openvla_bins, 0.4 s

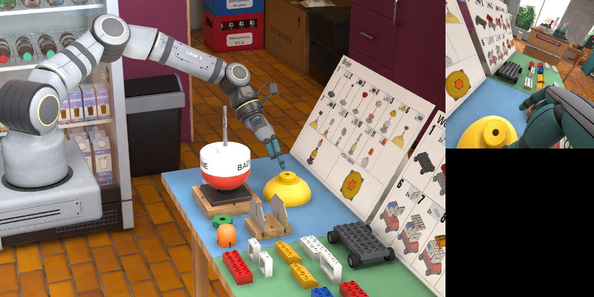R 132 22 1713, 42 81 41, 14 39 -91, 46, tips 13 -1 105, 13 78 105, 6 37 62. Base. Camera 805, -1 -92 -40

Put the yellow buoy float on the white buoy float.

135 142 135 128 128 128 125 128 132 128 128 124 128 128 128 128 128 128 128
